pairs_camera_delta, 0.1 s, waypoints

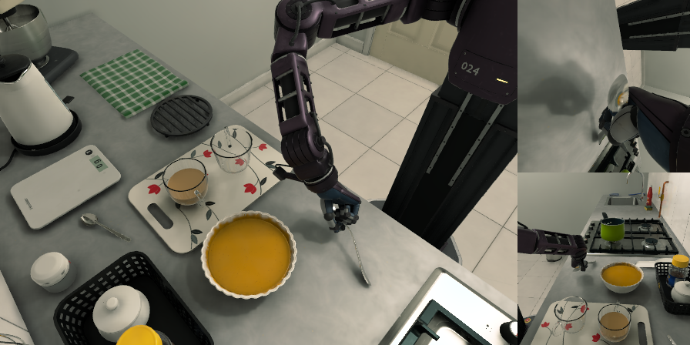R 160 125 675, 6 100 2, 81 -6 59, 0, tips 16 47 80, 17 39 91, 5 38 52, -9 36 47, -19 35 43. Camera 1539, -4 -65 -76

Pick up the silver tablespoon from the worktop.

position x=-1 y=+2 z=+4 rotation rx=+0.0 ry=+4.5 rz=-1.9 grip=+1 thumb thumb_x=+2 thumb_y=+8 thumb_z=-1 index index_x=+5 index_y=-19 index_z=-19 middle middle_x=+0 middle_y=+0 middle_z=+0 ring ring_x=+0 ring_y=-1 ring_z=+0 little little_x=+1 little_y=+0 little_z=+0
